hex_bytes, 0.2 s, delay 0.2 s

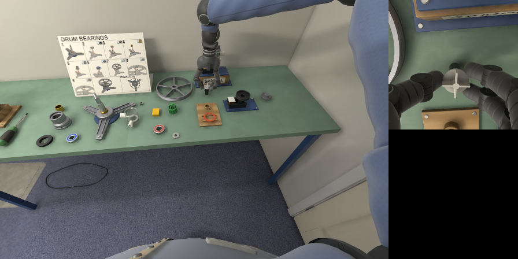R 66 548 760, -1 100 0, 100 1 -3, 24, tips 0 -23 176, 15 23 178, -15 24 178. Base. Camera 604, 0 77 64, 100 0 0

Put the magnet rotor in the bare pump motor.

7618BD6D080C7FD7D2F05800800800800800800800800800800800800
